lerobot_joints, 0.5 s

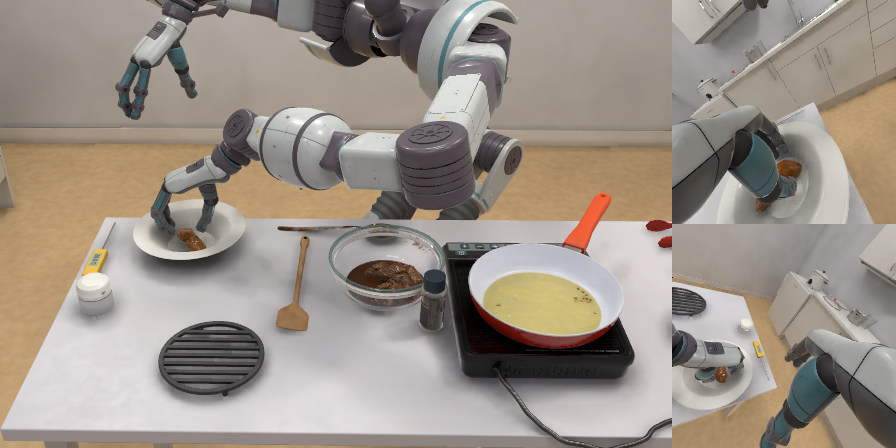R joints 136 66 -78 136 -107 89 -112, 601 -218 261, 0 0 -100, 100 0 0, 119, tips 21 -14 152, 30 130 154, 6 130 155. L joints -53 147 77 123 40 -59 73, 662 -86 43, 12 -8 -99, -83 55 -14, 42, tips 21 -26 153, 30 -88 155, 6 -88 154. Torso joints 289. Camera 1394 1133 930, -58 -61 -54, -72 69 0
{"right_j1.pos": 135.8, "right_j2.pos": 66.5, "right_j3.pos": -78.0, "right_j4.pos": 135.7, "right_j5.pos": -106.5, "right_j6.pos": 88.6, "right_j7.pos": -111.8, "right_grip.pos": 100, "right_thumb_x.pos": 21.3, "right_thumb_y.pos": -13.6, "right_thumb_z.pos": 151.9, "right_index_x.pos": 29.9, "right_index_y.pos": 129.6, "right_index_z.pos": 153.6, "right_middle_x.pos": 5.8, "right_middle_y.pos": 130.2, "right_middle_z.pos": 154.5, "left_j1.pos": -53.5, "left_j2.pos": 146.6, "left_j3.pos": 77.0, "left_j4.pos": 122.8, "left_j5.pos": 39.9, "left_j6.pos": -58.5, "left_j7.pos": 73.4, "left_grip.pos": 35, "left_thumb_x.pos": 21.3, "left_thumb_y.pos": -26.2, "left_thumb_z.pos": 153.0, "left_index_x.pos": 29.7, "left_index_y.pos": -88.2, "left_index_z.pos": 154.7, "left_middle_x.pos": 5.9, "left_middle_y.pos": -88.5, "left_middle_z.pos": 154.4, "t1.pos": 289.4}

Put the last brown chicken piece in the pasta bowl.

{"right_j1.pos": 135.9, "right_j2.pos": 66.5, "right_j3.pos": -77.9, "right_j4.pos": 135.7, "right_j5.pos": -106.4, "right_j6.pos": 88.6, "right_j7.pos": -111.8, "right_grip.pos": 100, "right_thumb_x.pos": 21.2, "right_thumb_y.pos": -13.5, "right_thumb_z.pos": 151.9, "right_index_x.pos": 30.0, "right_index_y.pos": 129.5, "right_index_z.pos": 153.6, "right_middle_x.pos": 5.7, "right_middle_y.pos": 130.2, "right_middle_z.pos": 154.5, "left_j1.pos": -44.6, "left_j2.pos": 145.8, "left_j3.pos": 81.9, "left_j4.pos": 124.0, "left_j5.pos": 53.5, "left_j6.pos": -61.0, "left_j7.pos": 69.2, "left_grip.pos": 65, "left_thumb_x.pos": 21.2, "left_thumb_y.pos": -7.9, "left_thumb_z.pos": 153.0, "left_index_x.pos": 29.8, "left_index_y.pos": -107.7, "left_index_z.pos": 154.7, "left_middle_x.pos": 5.9, "left_middle_y.pos": -108.1, "left_middle_z.pos": 154.5, "t1.pos": 288.3}
